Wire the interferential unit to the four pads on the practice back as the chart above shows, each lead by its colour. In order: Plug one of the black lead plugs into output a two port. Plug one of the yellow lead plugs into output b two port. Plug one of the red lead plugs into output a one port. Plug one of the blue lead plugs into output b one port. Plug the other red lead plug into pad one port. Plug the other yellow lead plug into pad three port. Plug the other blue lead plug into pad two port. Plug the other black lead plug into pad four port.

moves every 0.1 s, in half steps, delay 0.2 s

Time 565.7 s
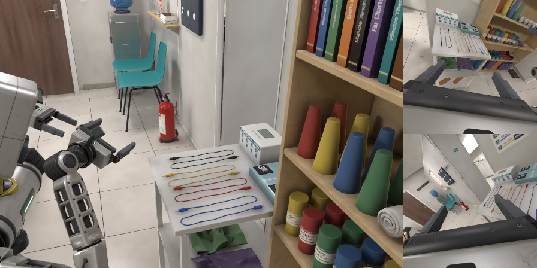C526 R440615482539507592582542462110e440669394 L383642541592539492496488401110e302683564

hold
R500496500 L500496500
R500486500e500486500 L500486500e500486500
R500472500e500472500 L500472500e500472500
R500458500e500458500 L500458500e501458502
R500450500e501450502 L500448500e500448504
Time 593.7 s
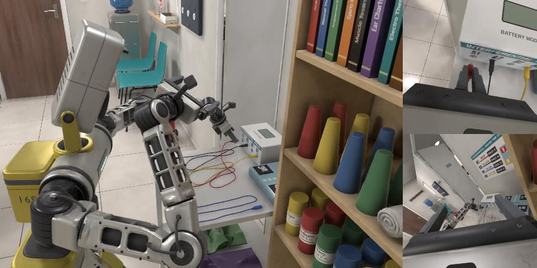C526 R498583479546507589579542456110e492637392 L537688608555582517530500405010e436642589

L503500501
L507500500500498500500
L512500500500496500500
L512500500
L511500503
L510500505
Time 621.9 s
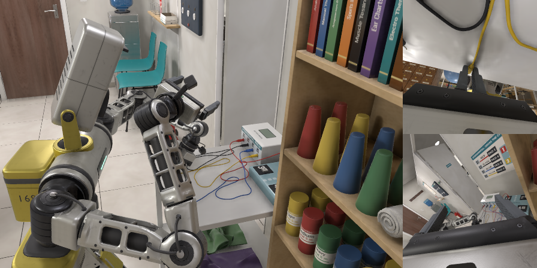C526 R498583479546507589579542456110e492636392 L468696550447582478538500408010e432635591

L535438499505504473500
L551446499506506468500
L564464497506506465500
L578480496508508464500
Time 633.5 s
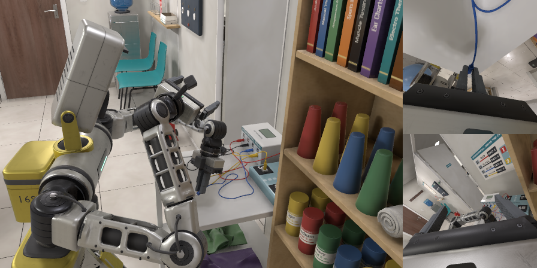C526 R498583479546507589579542456110e492637392 L501681504480594471564490424011e464638574

L591494521515514467500
L593494520514514465500e521480480
L594494519514514465500
L593492520515514464500
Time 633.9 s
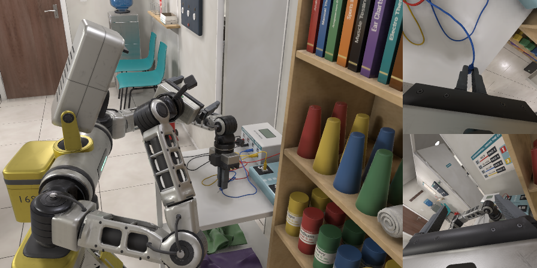C526 R498583479546507589579542456110e492637392 L520680508501599483553485416011e469635569

L592492518516514466500
L592492518515514467500
L594492519514514465500
L593490520514514465500
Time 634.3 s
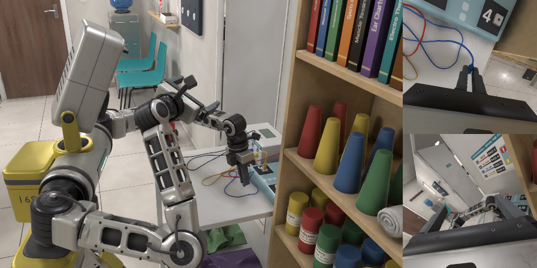C526 R498583479546507589579542456110e492637392 L540678512523597493540484410011e473632565

L592490518514514465500
L593490517514514465500
L592490515516514466500
L591488516516514466500
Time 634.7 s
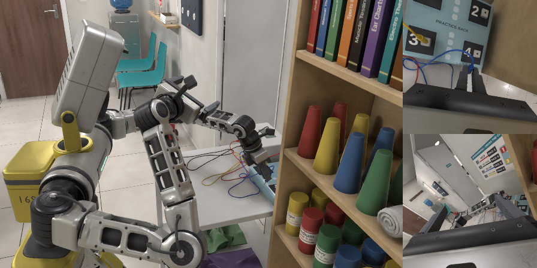C526 R498583479546507589579542456110e492637392 L560676517546589499526485405011e476632561

L591488516514514465500
L591488516514514465500
L588490516515514467500
L580494514514512470500
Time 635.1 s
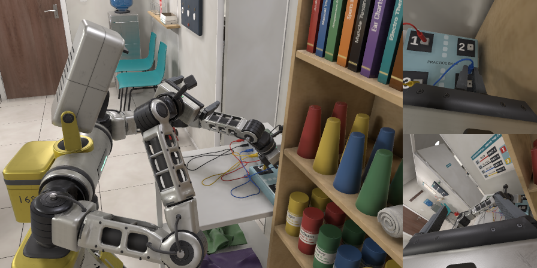C526 R498583479546507589579542456110e492637392 L580673520566575503514491401011e480633555

L567500510510510475500
L546512506507508481500
L527522505504506488500
L512524504
